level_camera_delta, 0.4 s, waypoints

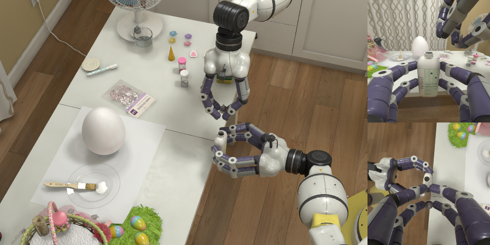R 96 1449 1163, -6 93 -35, -98 1 20, 4, tips 29 -15 233, 29 14 233, -29 24 234, -29 -22 235. L 95 1565 1096, -92 13 37, 37 0 93, 56, tips 30 40 234, 29 -42 234, -29 -42 234, -29 41 234. Camera 1670, -2 79 61, 100 3 0

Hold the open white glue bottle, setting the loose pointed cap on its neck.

R514498463494473502501t500500500i500500500m500493498r500507498 L520501523500500500485t500474491i500539486m500539487r500462487
